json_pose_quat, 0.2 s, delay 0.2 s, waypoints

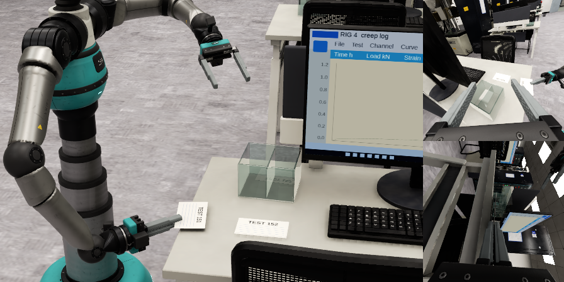R 336 -228 7, 74 68 1, 0 -1 100, 1. L 429 45 287, 48 -77 -43, -87 -49 -9, 80. Camera 728 -1702 927, -18 89 -42, 98 19 -2
{"right": {"position": [0.336, -0.228, 0.007], "rotation": [0.282, 0.286, 0.644, 0.651], "gripper": 0.001}, "left": {"position": [0.429, 0.045, 0.287], "rotation": [0.235, 0.718, -0.446, 0.480], "gripper": 0.080}}

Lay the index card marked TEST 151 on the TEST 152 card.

{"right": {"position": [0.345, -0.231, 0.045], "rotation": [0.240, 0.327, 0.668, 0.624], "gripper": 0.000}, "left": {"rotation": [0.232, 0.719, -0.446, 0.481]}}
